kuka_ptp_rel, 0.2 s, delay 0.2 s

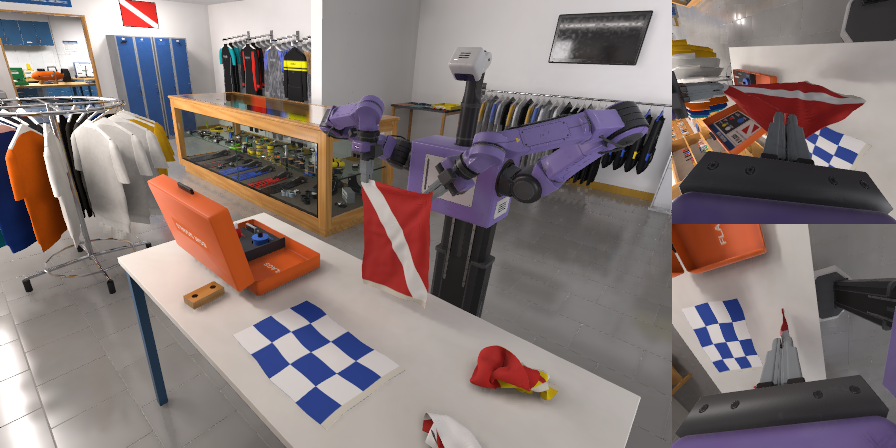R joints 122 48 90 113 -15 -128 28, 395 -147 412, 0 1 -100, -100 6 0, 3. L joints 170 43 28 121 12 -62 33, 396 90 420, -1 -67 -74, 13 73 -67, 6. Torso joints 825. Base. Camera 1297 604 776, -65 -64 -41, -71 71 2

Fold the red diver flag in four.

R: PTP_REL {A1 0.50, A2 1.27, A3 0.09, A4 2.48, A5 0.37, A6 0.57, A7 0.86}
R: GRIP(1.4)
L: PTP_REL {A1 0.62, A2 3.05, A3 1.21, A4 2.90, A5 -3.65, A6 0.90, A7 3.32}
L: GRIP(0.0)
